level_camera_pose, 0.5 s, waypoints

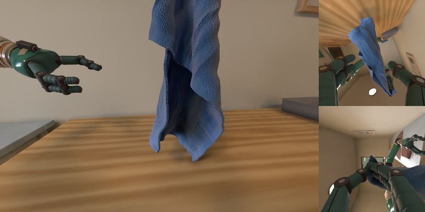R 84 -265 278, -99 -9 -4, -9 100 3, 0, tips 0 -8 146, 12 -3 144, -12 7 148. L -182 8 285, 97 26 -3, 14 -44 89, 70, tips 0 44 146, 12 -43 147, -12 -43 147. Base. Head -9 17. Camera 263, 0 30 95, 100 0 0
R521434320401491496491600503000t500500500i500500500m500500500 L455502321597526497514456589070t500500500i500500500m500500500 B500500500 E500500

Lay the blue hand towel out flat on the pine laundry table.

R521436318402495483494600501000t500513494i500496498m500486493 L459498320599506484517481597070
